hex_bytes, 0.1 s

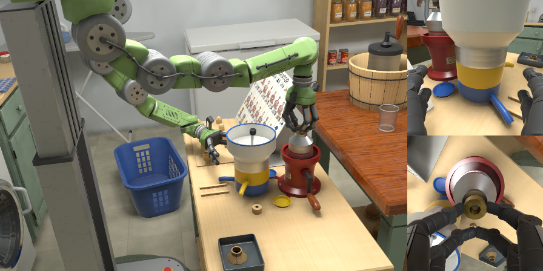R 267 621 1213, -5 100 -4, 69 0 -73, 24, tips 18 -20 145, 18 20 146, -18 5 139, -18 -5 140. L 50 754 1324, 64 11 -76, -77 0 -64, 126, tips 18 74 146, 18 -74 147, -18 -74 146, -18 74 147. Base. Camera 856, -3 46 89, 100 7 0

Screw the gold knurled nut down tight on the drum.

800800800800800800ECD7FC7E981280081A81A80081981B8007E68157FE81B8077E5807804000800800800800800800800800800800800800800800800
